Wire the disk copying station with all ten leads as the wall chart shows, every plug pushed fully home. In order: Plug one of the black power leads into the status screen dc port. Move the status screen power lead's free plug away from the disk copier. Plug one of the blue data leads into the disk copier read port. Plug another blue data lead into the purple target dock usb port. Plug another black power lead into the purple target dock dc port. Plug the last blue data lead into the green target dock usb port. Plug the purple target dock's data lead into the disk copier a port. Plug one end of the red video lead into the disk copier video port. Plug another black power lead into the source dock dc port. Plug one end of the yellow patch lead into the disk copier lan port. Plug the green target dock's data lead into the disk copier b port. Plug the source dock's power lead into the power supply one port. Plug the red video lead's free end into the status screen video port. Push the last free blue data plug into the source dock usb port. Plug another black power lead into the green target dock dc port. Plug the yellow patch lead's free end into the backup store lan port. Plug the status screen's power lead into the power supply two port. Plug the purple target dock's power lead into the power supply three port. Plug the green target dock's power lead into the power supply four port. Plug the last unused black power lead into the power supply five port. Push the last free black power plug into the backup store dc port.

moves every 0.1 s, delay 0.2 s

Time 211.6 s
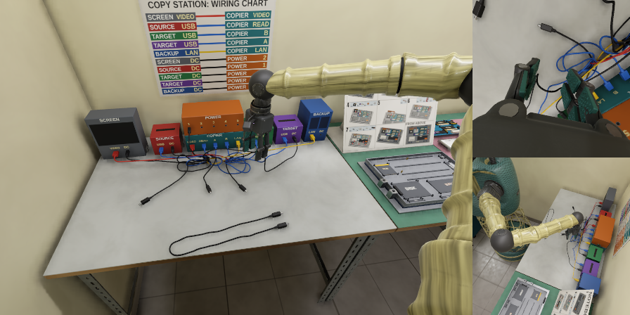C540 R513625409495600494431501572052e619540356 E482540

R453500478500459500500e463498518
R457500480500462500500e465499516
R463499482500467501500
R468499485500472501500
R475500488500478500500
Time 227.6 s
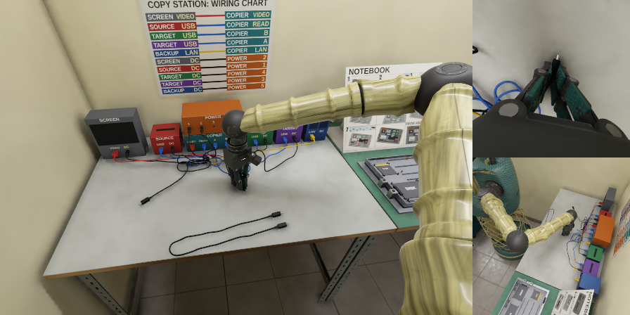C540 R502647393504600495422500437011e609551365 E482540

R498480502500514500500
R497488503500519500500
R496493505500524500500
R495496505500530500500e497497501
R495496506500535500500e497498501
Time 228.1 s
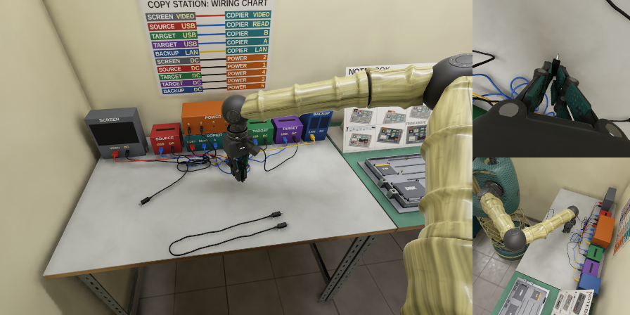C540 R501637394503600494411500454011e610546363 E482540

R495496507500540500500e497496500
R494496508500543500500e496494500
R493495508500544500500e496493500
R494495508500545500500e497492499
R494495508500545500500e497492499
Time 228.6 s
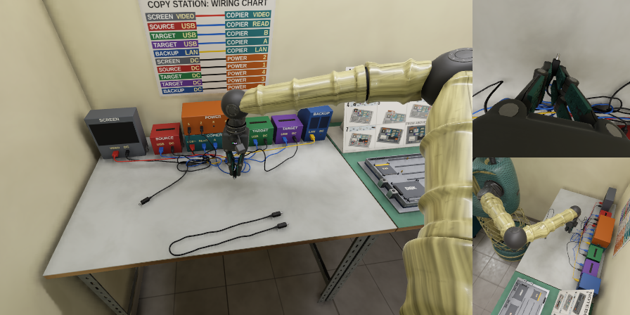C540 R499635398499600493402500520011e609544363 E482540

R494495509501545500500e496491499
R494495508501545500500e495490499
R494495508500545501500e495489499
R494495508500545501500e493488499
R494495508500545500500e491488500
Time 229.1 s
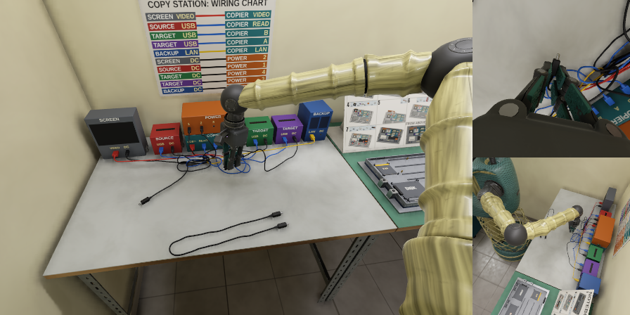C540 R495632403494600497449500586011e606539363 E482540

R493495510500545500500e489487500
R491492512501545500500e486485501
R490492514501545500500e482485502
R488490517500545500500e478483502
R487489519500544500500e476483502
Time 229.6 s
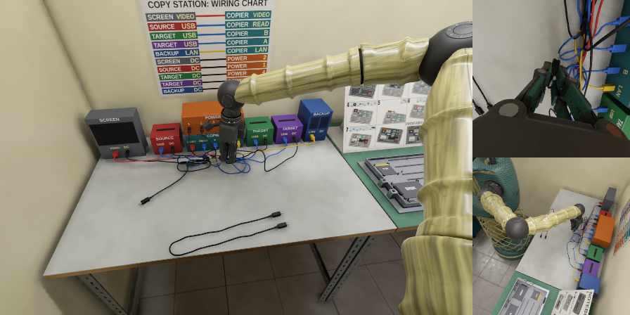C540 R492630408493600502529500596011e601533363 E482540

R486489520500541500500e475485503
R486488520501536500500e475487503
R487489519501531500500e476489503
R488491516501525500500e479491502
R490492514500520500500e482493502
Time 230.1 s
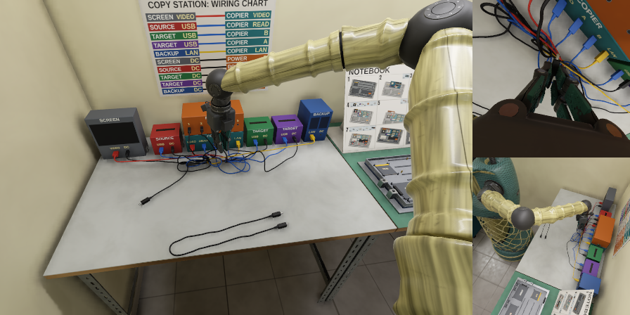C540 R485624418497600506588500548011e589524365 E482540

R492494510500515500500e487496501
R494496507501509500500e491497501
R497498503501505500500
hold
hold
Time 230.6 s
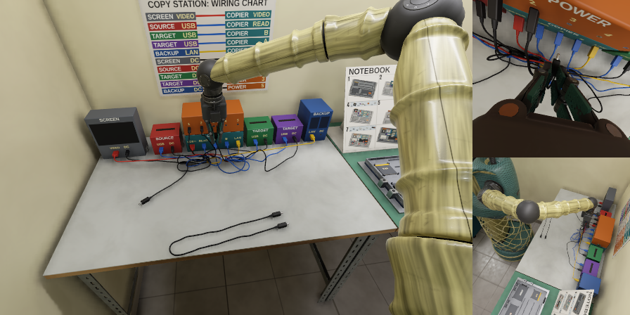C540 R480620425499600508599500516011e580521366 E482540

R500500503500500500494
R499499508499500500494
R498499513499500500494
R497500517
R497500517
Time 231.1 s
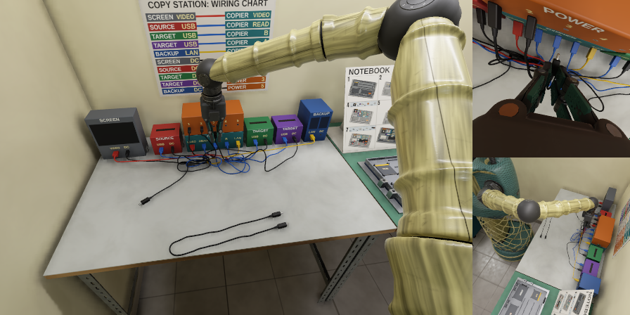C540 R480620427499600507599500514011e579521366 E482540

R497499514501501500500
R498499510
R499500508e498505503
R499500506
R500500505
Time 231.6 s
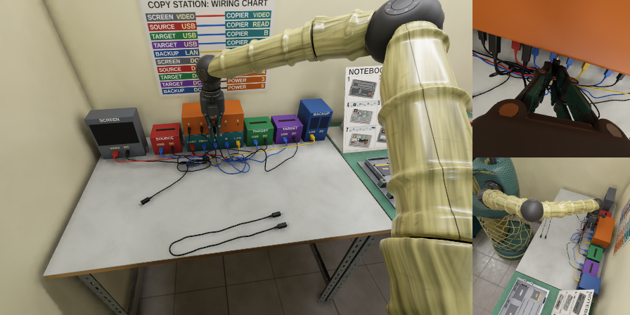C540 R479620435499600507599500513010e574523368 E482540

R500500504
hold
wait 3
R500500504
R500500505
R499500507
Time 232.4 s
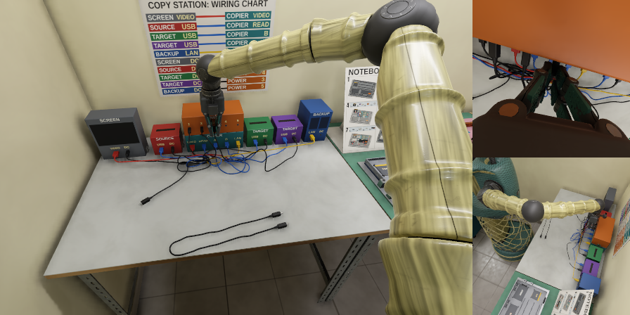C540 R478620436499600507599500513010e574525369 E482540

R499500508502500500500
R499500508
R499500508
R498500508
hold
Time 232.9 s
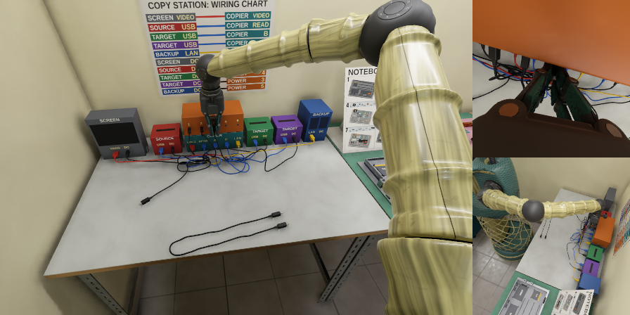C540 R478620438500600507599500514010e573525370 E482540

hold
R499500506502500501500
R499500504
R499500501501500500500
R499499499500500500513
hold
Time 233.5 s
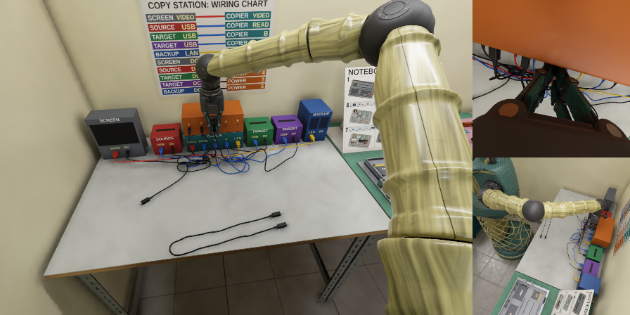C540 R478620438499600506599500514010e573525369 E482540

R501500499
hold
R501498500
R500495498
R500491494
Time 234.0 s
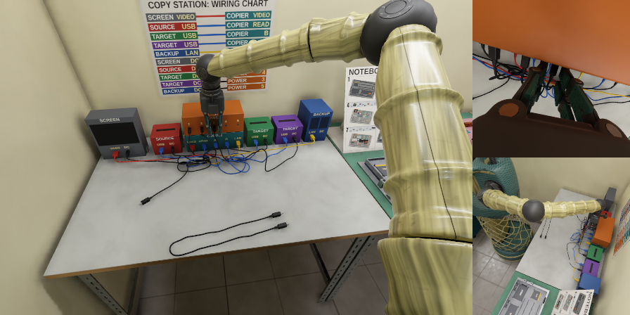C540 R478621437499600506599500514024e573525369 E482540

R499488487500498500500e506494496
R498487480500495500500e509494495
R494491476500490500500e507494495
R489495474500486500528e503496497
R483500475500480499500e498500501
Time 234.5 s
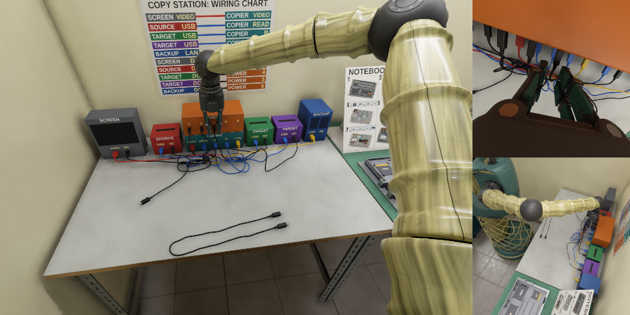C540 R478616432499600507599500517024e576522367 E482540

R478504477499475499500e494504504
R473506475499470500500e491507505
R469507472500465500500e489508506
R465506467500461500500e486509507
R463507465499458500500e483511508
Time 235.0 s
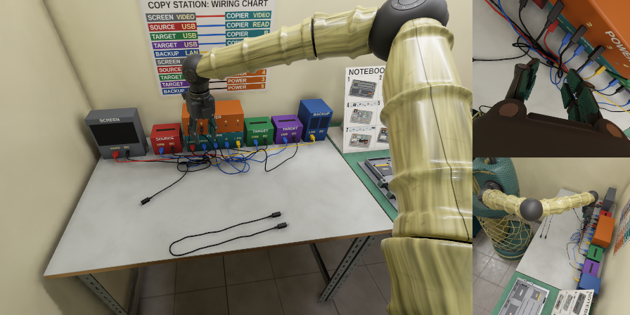C540 R469616419497600506584499554052e575522367 E482540

R462508464499456500500e481512508
R462508464499456501500e478514509
R462507464500456501500e477515509
R462508464500457500500e474514508
R464507466499459500500e473513507
